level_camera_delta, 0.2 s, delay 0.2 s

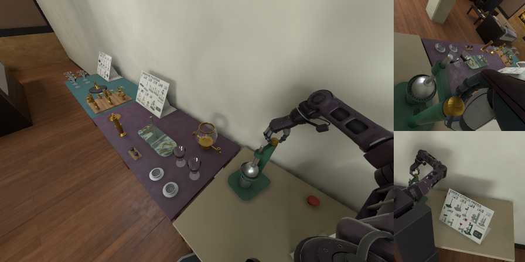R 319 417 390, 9 100 -2, -97 9 23, 28, tips 12 16 105, 20 57 106, 5 56 105, -8 34 56, -18 33 50. Base. Head -14 43. Camera 712, 0 68 73, 100 0 0

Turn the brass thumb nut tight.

R500501500500504500483t501513497i499492498m500496498r500500498l500500498 B500500500
